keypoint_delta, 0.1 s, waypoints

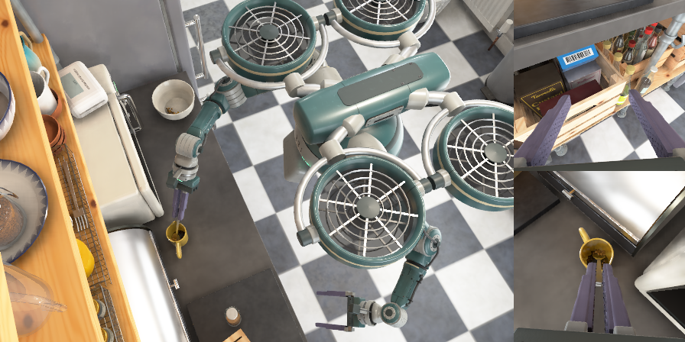R -221 1238 409, -20 78 -59, -91 8 42, 9. L 204 1395 161, -78 61 14, 8 -13 99, 80. Camera 2260, 1 91 41, 100 -1 0

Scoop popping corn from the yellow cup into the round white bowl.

R505504517488486486503484478 L500500500
